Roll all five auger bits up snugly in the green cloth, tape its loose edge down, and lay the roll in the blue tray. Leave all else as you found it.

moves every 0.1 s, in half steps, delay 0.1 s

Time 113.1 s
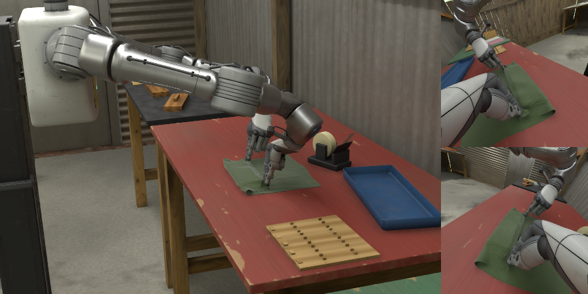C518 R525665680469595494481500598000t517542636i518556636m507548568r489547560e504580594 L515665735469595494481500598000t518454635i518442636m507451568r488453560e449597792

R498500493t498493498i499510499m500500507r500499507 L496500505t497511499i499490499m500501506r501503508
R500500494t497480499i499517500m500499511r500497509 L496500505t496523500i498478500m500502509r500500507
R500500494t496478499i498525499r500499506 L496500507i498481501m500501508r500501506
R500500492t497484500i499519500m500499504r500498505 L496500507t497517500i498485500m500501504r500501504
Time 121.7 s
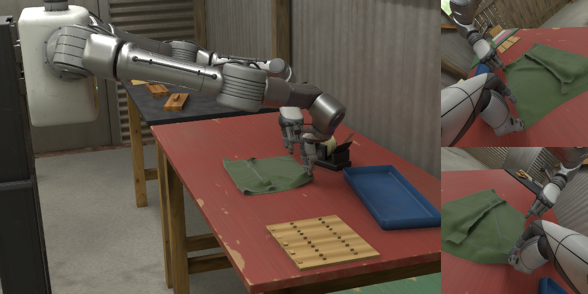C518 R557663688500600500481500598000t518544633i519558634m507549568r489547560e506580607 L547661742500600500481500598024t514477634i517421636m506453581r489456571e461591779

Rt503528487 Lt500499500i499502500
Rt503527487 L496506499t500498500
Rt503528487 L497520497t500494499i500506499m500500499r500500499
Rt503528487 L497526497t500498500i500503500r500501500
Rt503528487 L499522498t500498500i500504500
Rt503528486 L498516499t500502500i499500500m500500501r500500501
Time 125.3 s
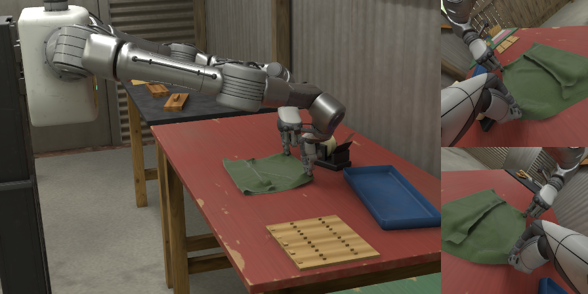C518 R557663688500600500481500598000t518544633i519558634m507549568r489547560e506580607 L545663738500600500481500598000t517459635i519443636m506453579r489456570e460594779

Rt503528486 Lt504470487m500500497r500500497
Rt503528486 Lt504470487m500500497r500500497
Rt503528486 Lt504470487m500500497r500500497
Rt503529486 Lt504469487m501500497r500499497
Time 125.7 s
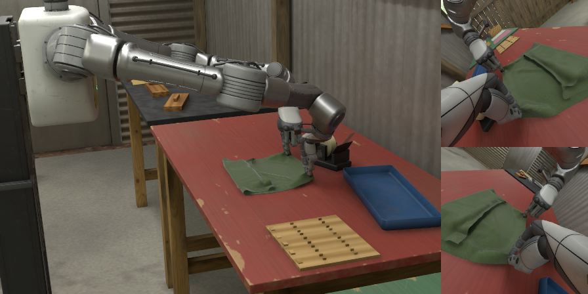C518 R557663688500600500481500598000t518544633i519558634m507549568r489547560e506580607 L545663738500600500481500598000t517459635i518444636m506453575r489456566e460594779

R492488498501500496500t503529486 L492490500501500496500t505465484i507533483m501500497r500499497
R479470494503500490500t503528486 L482470499503500490500t505463483i507534482m500500497r500499497e481490536
R457452489503500484500t503528486 L461452497502500486500t505463482i507534481m500500497r500499497e462486564
R436440485504500480500t503528486 L438440492503500482500t505463482m500499497
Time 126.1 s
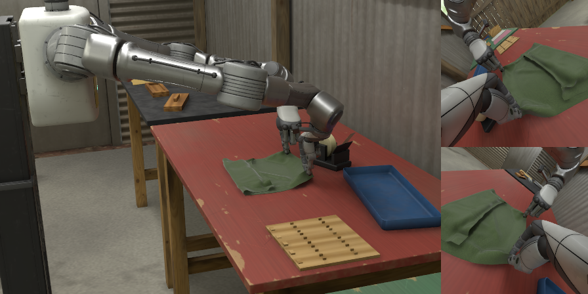C518 R555661688503600500481500598000t518544633i519558634m507549568r489547560e506578603 L544661738503600501481499598000t517459635i518444636m507453571r489455563e457593784

R420440482504500480500t503529486 L420440487504500478500t505463482r500499499
R410446482504500480500t503529486 L411446484502500478500t505463482i507535481r500499499
R401462481504500480500t503528486 L403460482502500480500t505463483m500499499
R395476481506500479500t503528486 L399476481504500480500t505463483
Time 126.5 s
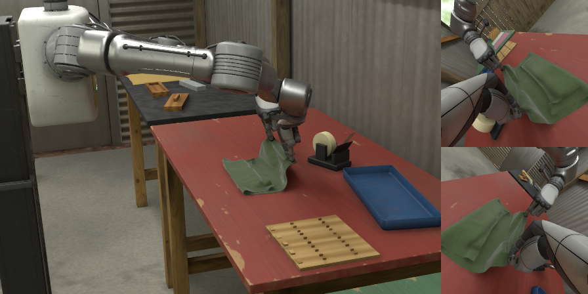C518 R541649684518598502481501598000t518544633i519558634m507549568r489547560e503564586 L530648736518598504481499598000t517459635i518444636m507452568r489454561e443590802

R393492481506500479500t503528486 L398490478504500478500t505463482
R399506481506500479500t503529486 L400504479502500478500t505463482
R408518481504500478500t503529486 L405518482502500478500t505464482
R415528483504500478500t503529486 L415530485504502478500t505463482
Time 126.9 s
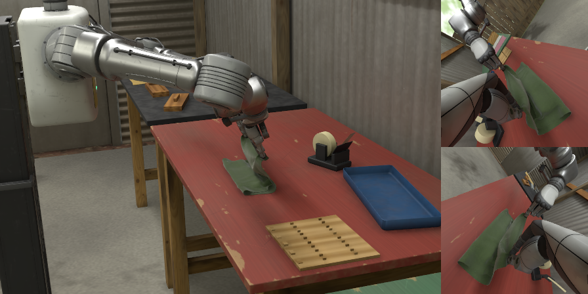C518 R520645680533594506481500598000t518544633i519558634m507549568r489547560e495572570 L509645732534594507480500598000t517458635i518444636m507451568r489454560e425593812

R427536485504500480500t503528486 L425536486504502480500t505463482
R439540486503500482500t503528486i504473486 L437540488503500482500t505463482
R447542489503500484500t503529486 L447540489503500484500t505464482
R455542491503500484500t503529486 L455540491504500487500t505464482
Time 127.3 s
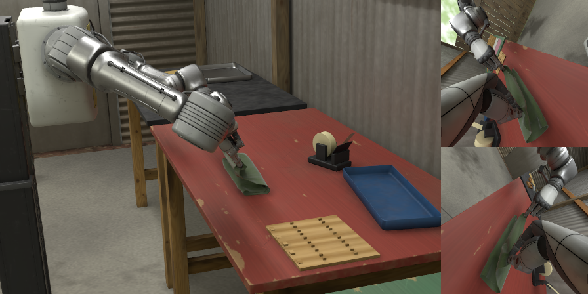C518 R504652677546588509481500598000t517544633i519558634m507549568r489547560e485590563 L494652729547588509481500598000t517458635i518444636m507451568r489454560e409605814

R461540491502500486500t503529486 L461538492504500487500t505463482
R469536493501500488500t503529486 L468536495503500488500t505463483
R475532495501500488500t503529486 L475532495501500488500t505463483
R480528496503500488500t503529486 L480528496501500488500t505463482
